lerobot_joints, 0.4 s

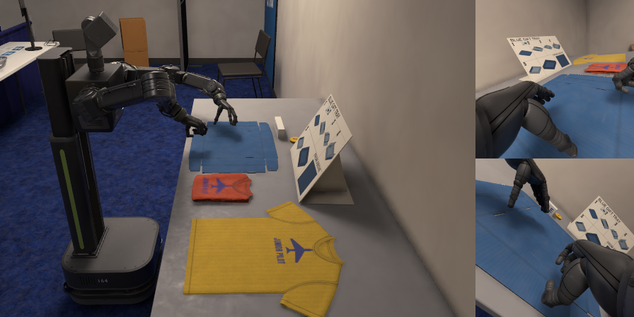R joints 114 23 -123 129 -133 73 -62, 461 -45 55, 14 0 -99, 99 0 14, 19, tips 13 17 90, 14 62 91, 5 37 62, -8 34 56, -18 33 50. L joints 73 47 -79 89 116 -37 -5, 573 84 69, -17 -57 -80, -80 56 -22, 81, tips 13 10 103, 18 -89 104, 3 -90 105, -11 -90 102, -24 -88 86. Torso joints 602. Base. Camera 590 -1694 808, 3 89 -46, 100 -3 1
{"right_j1.pos": 114.2, "right_j2.pos": 23.2, "right_j3.pos": -123.4, "right_j4.pos": 128.8, "right_j5.pos": -133.0, "right_j6.pos": 73.4, "right_j7.pos": -62.1, "right_grip.pos": 24, "right_thumb_x.pos": 13.4, "right_thumb_y.pos": 17.4, "right_thumb_z.pos": 90.4, "right_index_x.pos": 13.9, "right_index_y.pos": 61.6, "right_index_z.pos": 91.1, "right_middle_x.pos": 5.1, "right_middle_y.pos": 36.8, "right_middle_z.pos": 62.5, "right_ring_x.pos": -8.2, "right_ring_y.pos": 33.8, "right_ring_z.pos": 55.9, "right_little_x.pos": -18.2, "right_little_y.pos": 32.8, "right_little_z.pos": 50.4, "left_j1.pos": 73.2, "left_j2.pos": 47.0, "left_j3.pos": -79.5, "left_j4.pos": 89.0, "left_j5.pos": 116.1, "left_j6.pos": -36.9, "left_j7.pos": -5.3, "left_grip.pos": 100, "left_thumb_x.pos": 12.7, "left_thumb_y.pos": 10.4, "left_thumb_z.pos": 103.3, "left_index_x.pos": 17.7, "left_index_y.pos": -89.1, "left_index_z.pos": 104.2, "left_middle_x.pos": 3.4, "left_middle_y.pos": -89.5, "left_middle_z.pos": 105.2, "left_ring_x.pos": -10.5, "left_ring_y.pos": -90.1, "left_ring_z.pos": 102.1, "left_little_x.pos": -23.6, "left_little_y.pos": -87.9, "left_little_z.pos": 85.7, "t1.pos": 602.5, "forward.pos": 0.0, "left.pos": 0.0, "turn_left.pos": 0.0}

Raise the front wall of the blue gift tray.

{"right_j1.pos": 114.4, "right_j2.pos": 23.3, "right_j3.pos": -123.4, "right_j4.pos": 128.8, "right_j5.pos": -132.8, "right_j6.pos": 73.3, "right_j7.pos": -62.2, "right_grip.pos": 24, "right_thumb_x.pos": 13.4, "right_thumb_y.pos": 17.3, "right_thumb_z.pos": 90.4, "right_index_x.pos": 13.9, "right_index_y.pos": 61.7, "right_index_z.pos": 91.1, "right_middle_x.pos": 5.1, "right_middle_y.pos": 36.8, "right_middle_z.pos": 62.8, "right_ring_x.pos": -8.2, "right_ring_y.pos": 33.8, "right_ring_z.pos": 56.1, "right_little_x.pos": -17.9, "right_little_y.pos": 32.3, "right_little_z.pos": 49.9, "left_j1.pos": 91.9, "left_j2.pos": 37.8, "left_j3.pos": -94.3, "left_j4.pos": 82.7, "left_j5.pos": 110.8, "left_j6.pos": -47.0, "left_j7.pos": -15.2, "left_grip.pos": 100, "left_thumb_x.pos": 12.7, "left_thumb_y.pos": 10.3, "left_thumb_z.pos": 103.3, "left_index_x.pos": 17.8, "left_index_y.pos": -89.0, "left_index_z.pos": 104.3, "left_middle_x.pos": 3.3, "left_middle_y.pos": -89.5, "left_middle_z.pos": 105.2, "left_ring_x.pos": -10.6, "left_ring_y.pos": -90.1, "left_ring_z.pos": 102.1, "left_little_x.pos": -23.7, "left_little_y.pos": -87.9, "left_little_z.pos": 85.7, "t1.pos": 602.0, "forward.pos": 0.1, "left.pos": -0.1, "turn_left.pos": 0.0}
